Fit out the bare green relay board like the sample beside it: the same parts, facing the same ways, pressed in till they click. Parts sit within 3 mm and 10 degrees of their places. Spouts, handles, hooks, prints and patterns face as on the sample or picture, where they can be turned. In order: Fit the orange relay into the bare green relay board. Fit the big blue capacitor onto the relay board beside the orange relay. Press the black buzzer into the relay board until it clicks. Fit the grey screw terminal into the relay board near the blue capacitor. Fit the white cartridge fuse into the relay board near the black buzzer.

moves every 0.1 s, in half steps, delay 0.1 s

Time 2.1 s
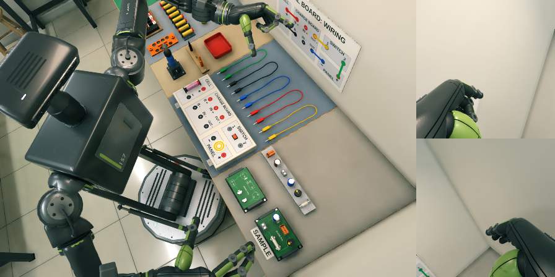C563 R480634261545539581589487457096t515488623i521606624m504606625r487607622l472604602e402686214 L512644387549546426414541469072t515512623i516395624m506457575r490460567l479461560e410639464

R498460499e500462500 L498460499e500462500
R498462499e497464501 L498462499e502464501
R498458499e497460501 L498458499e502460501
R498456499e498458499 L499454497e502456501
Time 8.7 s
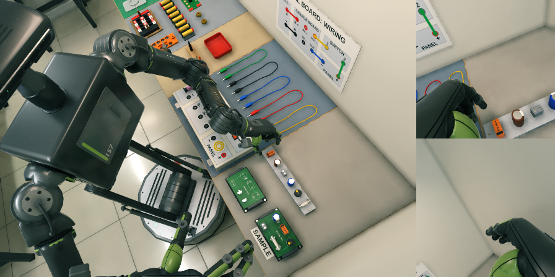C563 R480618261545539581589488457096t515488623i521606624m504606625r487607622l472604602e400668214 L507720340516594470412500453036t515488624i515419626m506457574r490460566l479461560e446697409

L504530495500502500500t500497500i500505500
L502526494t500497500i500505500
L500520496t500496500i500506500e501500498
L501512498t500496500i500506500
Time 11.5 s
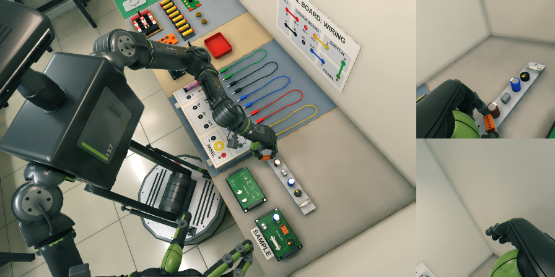C563 R480618261545539581589488457096t515488623i521606624m504606625r487607622l472604602e400668214 L504720331503594466400504502014t515474624i516436626m506455563r490459557l478458551e449691417

L477490471499538497500
L478490469499536497500
L476492468499536497500
L476494468499538497500
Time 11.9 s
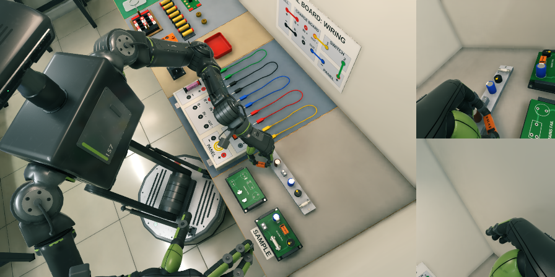C563 R480618261545539581589488457096t515488623i521606624m504606625r487607622l472604602e400668214 L499718324495594466405506530014t515474624i516436626m506455563r490458556l478458551e452688419

L478496469498538499500
L480496470498538499500
L481498473498538499500
L482500475497536497500
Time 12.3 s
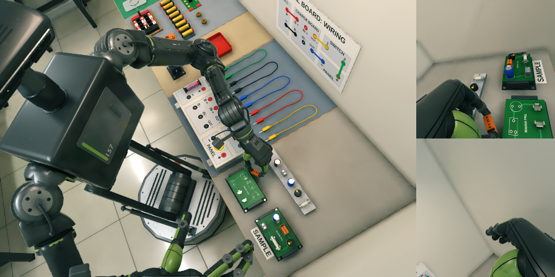C563 R480618261545539581589488457096t515488623i521606624m504606625r487607622l472604602e400668214 L495718317487594468418507556014t515474624i516436626m506455563r490458556l478458551e456685418

L483502478497536497500
L484502480498538499500
L489504485498538499500
L492506488498536499500
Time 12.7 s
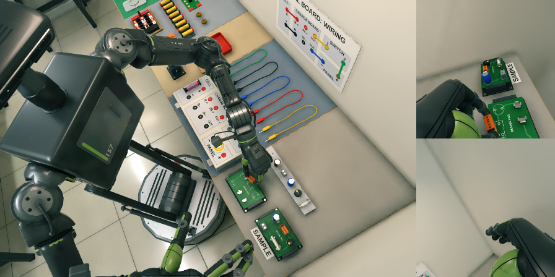C563 R480618261545539581589488457096t515488623i521606624m504606625r487607622l472604602e400668214 L491719312479594472437509577014t515474624i516436626m506455563r490458556l478458551e460681416

L493508491498528499500
L494508493498518499500
L494508498498510499500
L497506501
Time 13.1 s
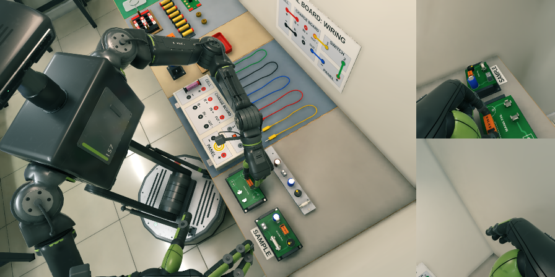C563 R480618261545539581589488457096t515488623i521606624m504606625r487607622l472604602e400668214 L490721310475593475452511587014t515474624i516436626m506455563r490458556l478458551e463679414

L498504504
Lt503483496r500499499
hold
hold
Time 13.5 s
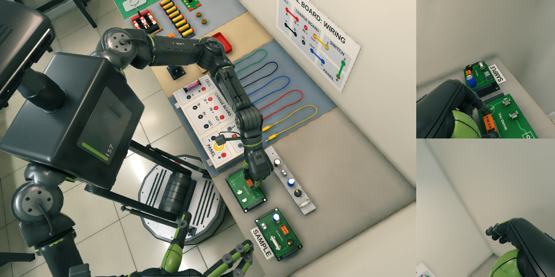C563 R480618261545539581589488457096t515488623i521606624m504606625r487607622l472604602e400668214 L490722310475593474453511588014t516475624i516436626m506455563r490457556l478458551e463679414

L499500502504498502500
L499500502506496502500
L500500500504496502500
L497500501
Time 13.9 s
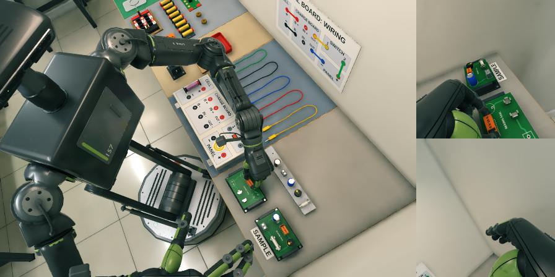C563 R480618261545539581589488457096t515488623i521606624m504606625r487607622l472604602e400668214 L490722310474594476451509587014t517475624i516436626m506455563r490457556l478458551e463679413

L497500501
hold
hold
L499500502501504498500
L500500500499508497500
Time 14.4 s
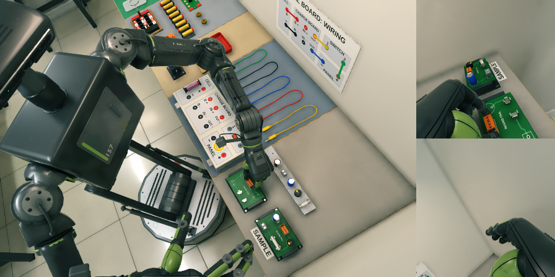C563 R480618261545539581589488457096t515488623i521606624m504606625r487607622l472604602e400668214 L490723310474594477451508587014t517475624i516436626m506455563r490457556l478458551e463679413

L500498500499508497500
hold
L497498501500500500500
hold
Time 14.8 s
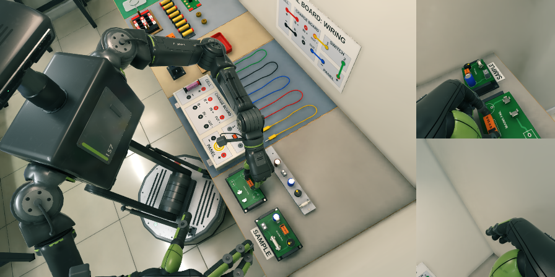C563 R480618261545539581589488457096t515488623i521606624m504606625r487607622l472604602e400668214 L490723310475594478455509589014t517475625i516437626m506455563r490457556l478458551e464679412

hold
L497498503501502498500
L497500503502502496500
L497502501t500482495
